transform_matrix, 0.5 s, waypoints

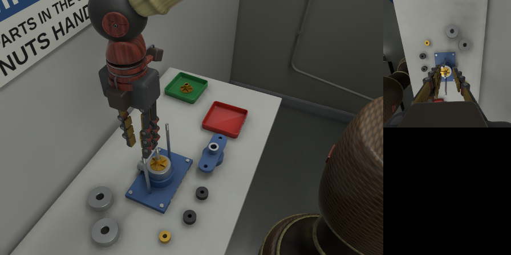R 546 424 197, 0 2 -100, 98 18 1, 33. Camera 229 692 670, 39 -56 -73, -82 -57 0
matrix: -0.176 0.984 0.003 0.546 0.984 0.176 0.021 0.424 0.020 0.007 -1.000 0.197; gripper: 0.033

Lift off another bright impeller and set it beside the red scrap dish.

matrix: -0.177 0.984 0.001 0.545 0.984 0.177 0.010 0.381 0.010 0.003 -1.000 0.131; gripper: 0.028
